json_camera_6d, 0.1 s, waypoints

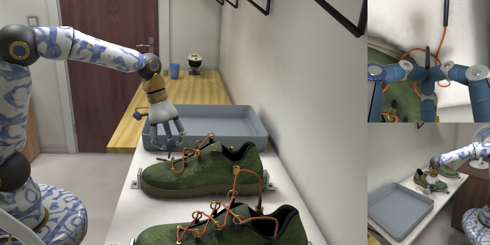R -34 75 952, 26 93 25, 78 -36 51, 0, tips 0 -11 132, 6 3 133, -6 2 134. Base. Camera 1567, 1 -93 -37
{"arm": {"position": [-0.034, 0.075, 0.952], "rotation": [-0.567, -0.059, 0.821, 0.780, -0.357, 0.513], "gripper": 0.000, "thumb": [0.000, -0.011, 0.132], "index": [0.006, 0.003, 0.133], "middle": [-0.006, 0.002, 0.134]}, "base": [0.000, 0.000, 0.000]}

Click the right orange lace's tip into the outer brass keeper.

{"arm": {"position": [-0.034, 0.076, 0.952], "rotation": [-0.559, -0.063, 0.827, 0.789, -0.346, 0.507], "gripper": 0.000, "thumb": [0.000, -0.009, 0.131], "index": [0.000, 0.000, 0.130], "middle": [0.001, 0.000, 0.130]}, "base": [0.001, 0.000, 0.000]}
